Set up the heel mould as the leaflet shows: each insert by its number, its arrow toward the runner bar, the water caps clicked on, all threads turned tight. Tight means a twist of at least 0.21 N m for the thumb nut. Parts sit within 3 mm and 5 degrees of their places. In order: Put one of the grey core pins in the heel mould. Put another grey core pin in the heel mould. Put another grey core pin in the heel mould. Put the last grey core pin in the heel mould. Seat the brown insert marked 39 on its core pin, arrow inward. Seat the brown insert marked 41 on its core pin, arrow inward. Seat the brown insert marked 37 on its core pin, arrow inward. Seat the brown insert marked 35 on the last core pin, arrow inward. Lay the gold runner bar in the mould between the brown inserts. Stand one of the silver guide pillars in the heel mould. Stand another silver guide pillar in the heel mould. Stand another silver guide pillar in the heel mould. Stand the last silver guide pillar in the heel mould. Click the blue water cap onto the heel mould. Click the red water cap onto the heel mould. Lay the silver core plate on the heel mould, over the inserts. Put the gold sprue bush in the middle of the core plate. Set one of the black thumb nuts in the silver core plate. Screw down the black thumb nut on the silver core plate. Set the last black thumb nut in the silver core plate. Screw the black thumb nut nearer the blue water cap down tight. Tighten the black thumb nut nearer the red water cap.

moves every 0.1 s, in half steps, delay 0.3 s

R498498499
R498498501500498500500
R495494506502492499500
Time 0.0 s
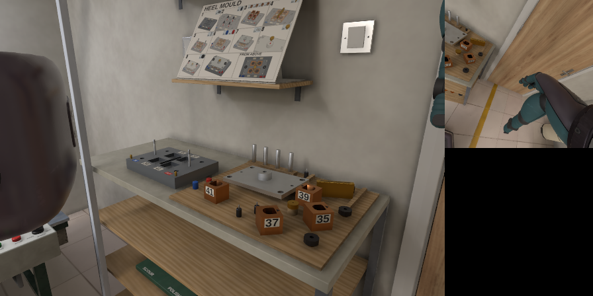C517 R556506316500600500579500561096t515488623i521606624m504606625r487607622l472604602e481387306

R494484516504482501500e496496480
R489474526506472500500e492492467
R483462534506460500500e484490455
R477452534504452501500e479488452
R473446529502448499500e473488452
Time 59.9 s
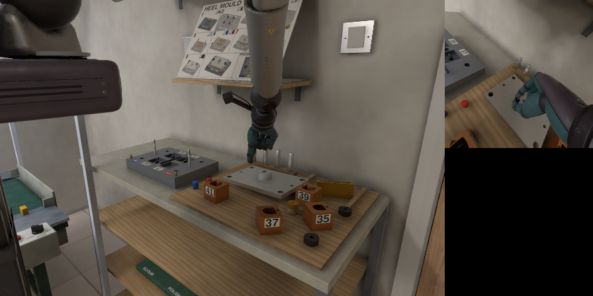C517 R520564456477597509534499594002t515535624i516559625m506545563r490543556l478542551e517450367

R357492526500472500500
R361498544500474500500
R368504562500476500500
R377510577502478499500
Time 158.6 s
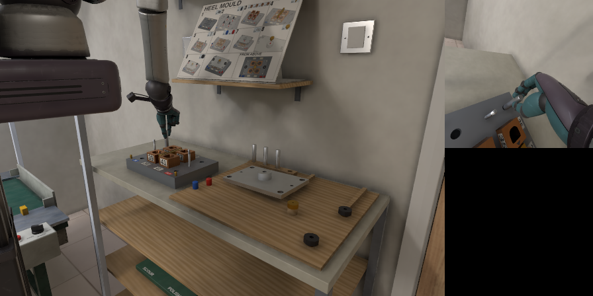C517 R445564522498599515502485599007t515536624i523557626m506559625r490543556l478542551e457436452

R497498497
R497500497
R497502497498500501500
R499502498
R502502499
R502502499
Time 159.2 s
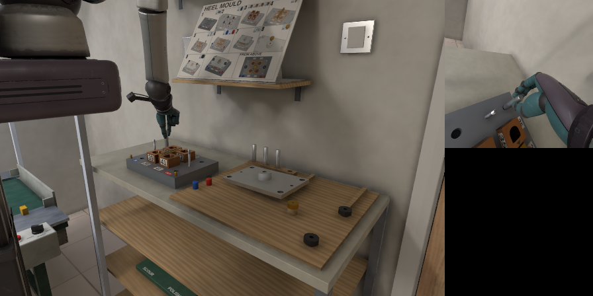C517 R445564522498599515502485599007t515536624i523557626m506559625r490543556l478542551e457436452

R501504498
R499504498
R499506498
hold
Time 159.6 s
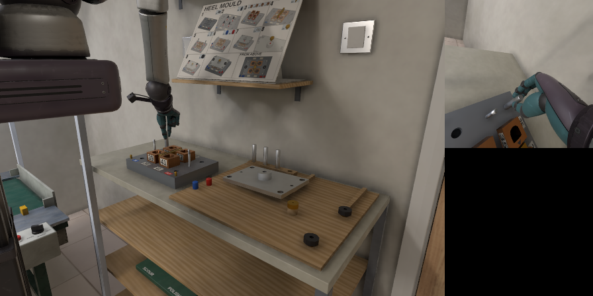C517 R445565522498599514502486599007t515536624i523557626m506559625r490543556l478542551e457437452

R499504496
R499500496
hold
hold
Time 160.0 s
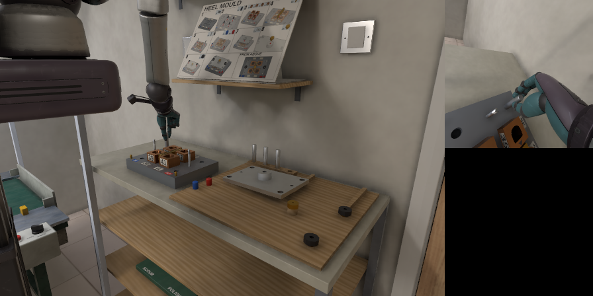C517 R445566522498599514502486599007t515536624i523557626m506559625r490543556l478542551e457438452

R499506498
R499516498
R499522498
R499524498
hold
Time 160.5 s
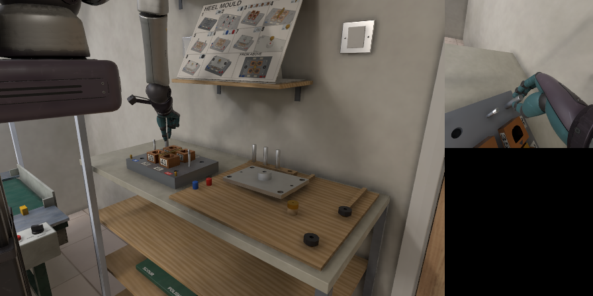C517 R445567522498599515502485599007t515536624i523557626m506559625r490543556l478542551e457438452

R501508496
R501500498500500500500
hold
R499498498
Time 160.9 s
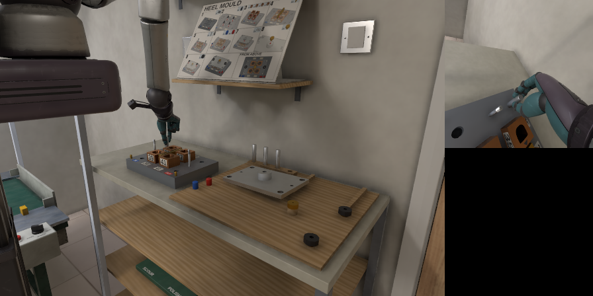C517 R445570522498599514502486599007t515536624i523557626m506559625r490543556l478542551e458442454

hold
Rt501509497i499494498m500497499
Rt501500500i500499500m500499500
Rt500498500i500502500m500502500
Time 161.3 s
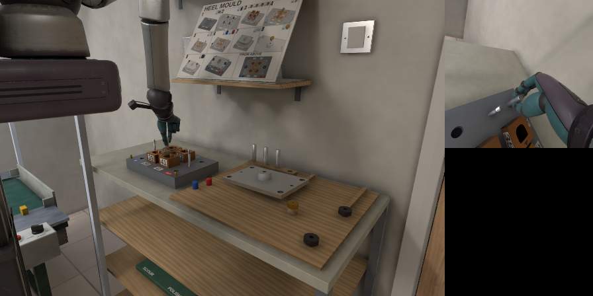C517 R445571522497599514502486599007t515536624i523557626m506559625r490543556l478542551e458442454

Rt500496500i500504500m500504500
Rt500492500i500510500m500509500r500499502l500499501
Ri500510499m500510500r501497503l501497503
Rt500495500i500506499m500505500r500498506l500499504
Ri500501500m500500501r500499504l500499503
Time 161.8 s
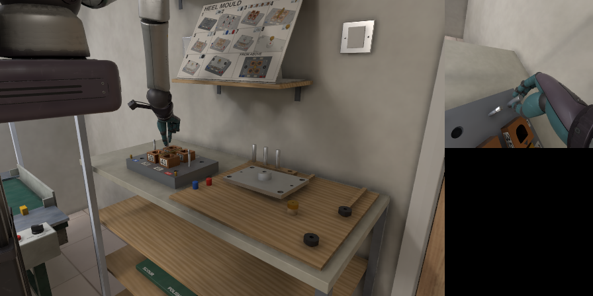C517 R445571522498599514502486599012t515533624i524560626m506561625r490543556l478542551e458442454

Ri500499500m500497500r500500503l500499506
Rm500498500r500500502
R499482496r500500502
R501452496r500500502
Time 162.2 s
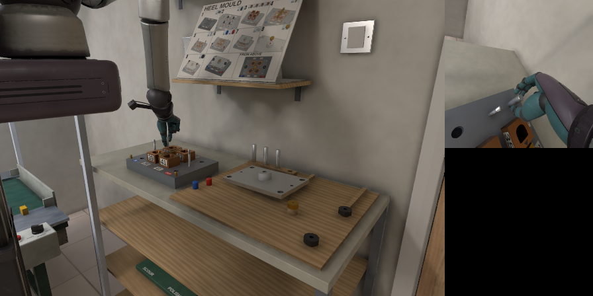C517 R445571522498599514502486599027t515527624i524568625m506569625r490540561l478540554e458442454

R518436482r500500502
R545442455504498501500r500500502
R575462430506494500500r500500502l501500500
R596482411508492500500
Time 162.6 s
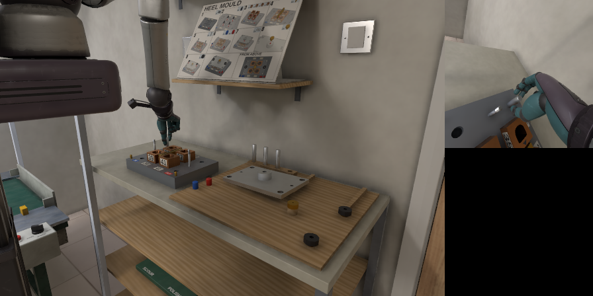C517 R445568522498599514502486599025t515526624i524567625m506567625r490540563l478539559e458440453

R605492404508492500500
R608500399508492500500
R608502399508492500500
R607504397510492499500
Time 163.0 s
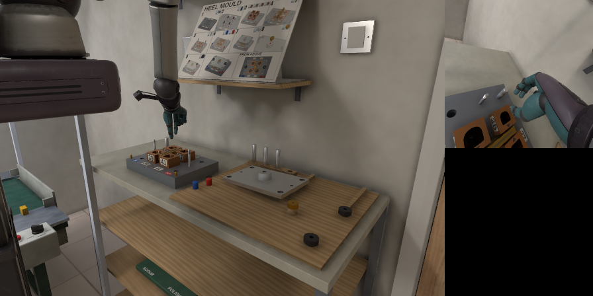C517 R455561514498599517500483599025t515526624i524567625m506567625r490540566l479539559e469433445

R609504398510492499500
R613504402510492499500e593518393
R616504407509492502500
R620504414508492500500
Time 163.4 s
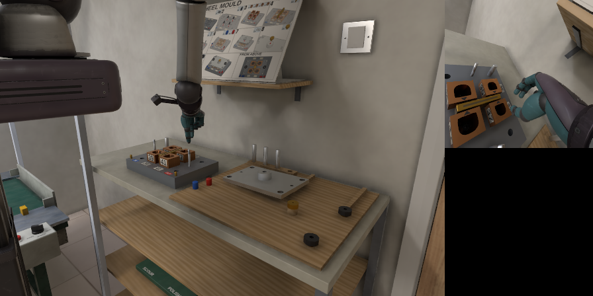C517 R473561498497598522495478598025t515526624i524567625m506567625r490540566l479539559e488434432

R625504423508494500500
R631502436508494500500
R636504451506494500500
R639504471506494500500
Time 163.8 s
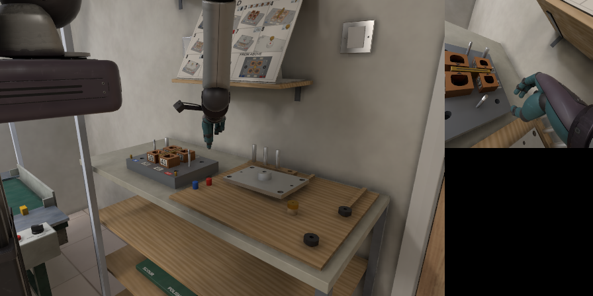C517 R492562484497596527491473596025t515526624i524567625m506567625r490540566l479539559e503437414

R640504494506494500500
R641502516
R638502534504496499500
R635500545
